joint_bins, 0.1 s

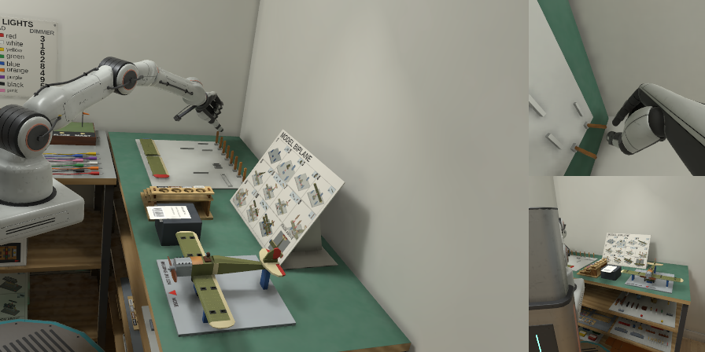R joints -11 66 44 33 15 -100, 1006 196 94, 66 -28 -70, 48 87 9, 5, tips 22 48 177, 22 85 178, 9 62 105, -14 57 94, -31 55 84. Torso joints 485. Base. Camera -599 -1291 793, 74 56 -38, 64 -75 16

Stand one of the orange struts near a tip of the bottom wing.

128 130 127 133 126 124 10 128 128 128 128 128 128 128 128 128 128 128 128 128 128 128 128 128 128 128
